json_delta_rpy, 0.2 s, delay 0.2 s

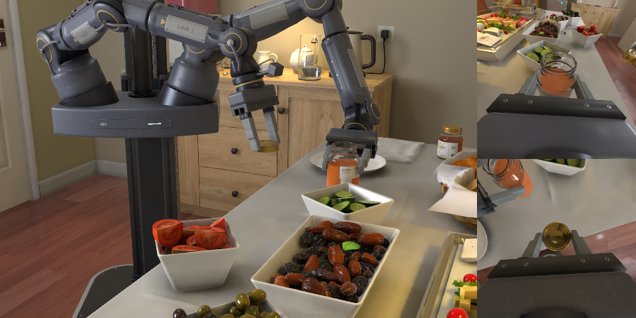R 475 345 144, 22 25 -94, 75 -66 0, 58. L 504 513 97, 88 -37 -29, -38 -92 0, 67. Camera 1684 276 472, -96 1 -29, 1 100 -1

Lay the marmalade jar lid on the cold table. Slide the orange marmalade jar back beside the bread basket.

{"right": {"position": {"x": 3.7, "y": 1.3, "z": -34.8}, "rotation": {"roll": -0.1, "pitch": 0.3, "yaw": -0.6}, "grip": 0.50}, "left": {"position": {"x": 8.6, "y": 32.5, "z": -7.8}, "rotation": {"roll": -0.2, "pitch": 0.2, "yaw": 6.1}, "grip": 0.51}}
